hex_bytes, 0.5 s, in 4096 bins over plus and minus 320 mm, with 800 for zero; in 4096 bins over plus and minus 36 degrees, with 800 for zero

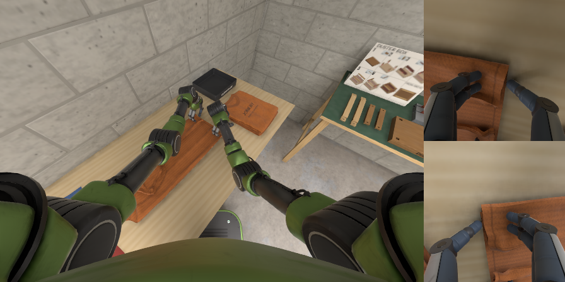R 47 741 536, -8 99 -10, -60 -12 -79, 42, tips 0 -30 145, 12 29 147, -12 29 146. L -106 741 656, -8 99 -10, 61 13 78, 43, tips 0 30 145, 12 -30 146, -12 -30 147. Base. Head 0 58. Camera 761, 0 85 53, 100 0 0

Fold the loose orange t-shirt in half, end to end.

7FB816805800800800FFF80088B7D58007807DF8007827DE8017EA806800800800FFF8007617CD8008887DC8008857D8800800800800800
